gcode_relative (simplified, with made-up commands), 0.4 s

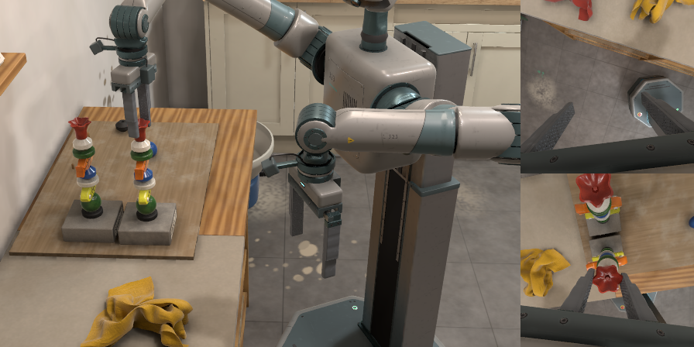R 629 -74 1175, 0 0 -100, -68 -73 0, 49. L 443 478 1148, 0 0 -100, 0 -100 0, 128. Base. Camera 968 1493 2018, -33 -79 -52, -92 38 0

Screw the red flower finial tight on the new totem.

T1 G91 G1 X0.2 Y0.2 Z-0.4 A0.3 B-0.3 C-47.7 S39.2
T2 G91 G1 X0.3 Y0.1 Z-0.2
